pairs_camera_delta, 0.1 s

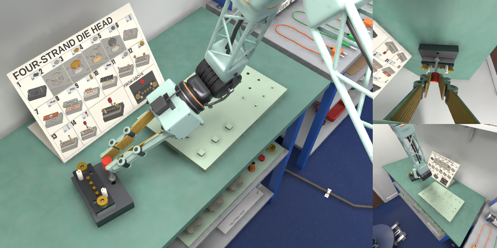R -184 88 1062, -77 61 17, 44 71 -55, 26. Camera 1041, 0 -61 -79

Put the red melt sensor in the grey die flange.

position x=-1 y=+3 z=+4 rotation rx=-0.1 ry=+0.0 rz=+0.0 grip=-26
